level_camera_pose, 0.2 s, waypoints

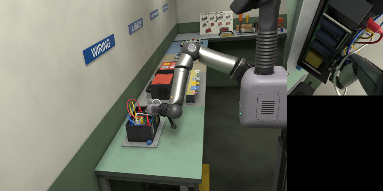R -22 575 1125, -1 31 95, -100 -5 1, 0, tips 12 32 90, 15 49 93, 6 38 53, -8 36 47. Base. Camera 1523, -5 40 91, 99 12 0
R494644531499531595400495501000t500500500i500500500m500500500r500500500 B500500500

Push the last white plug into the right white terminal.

R494644532500530595400496501000t503501497i501497495m500500505r500499504 B501500500
